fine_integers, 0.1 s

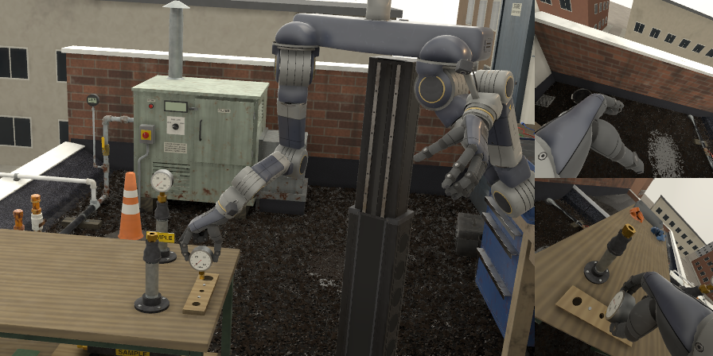R 375 -271 114, 1 0 -100, 52 -86 0, 56, tips 15 11 124, 24 82 125, 6 82 125, -10 40 60, -21 39 55. L 422 345 488, 50 -56 -66, -60 -78 20, 96, tips 15 12 123, 21 -106 124, 4 -106 125, -13 -107 122, -28 -104 102. Base. Camera 1568 770 803, -78 -55 -28, -59 81 5
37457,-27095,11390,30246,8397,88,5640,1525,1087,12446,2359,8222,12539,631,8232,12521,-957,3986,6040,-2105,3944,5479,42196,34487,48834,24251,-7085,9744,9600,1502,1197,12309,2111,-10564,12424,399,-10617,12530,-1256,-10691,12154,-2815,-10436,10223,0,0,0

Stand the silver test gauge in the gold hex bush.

38445,-27564,15963,30245,8397,58,4210,1525,2887,12246,2359,7422,12439,631,7132,12321,-962,3995,5893,-2082,3975,5332,42190,34509,48827,24247,-7077,9738,9600,1501,1195,12310,2111,-10563,12425,399,-10616,12531,-1257,-10691,12154,-2816,-10435,10223,-13,-3,1
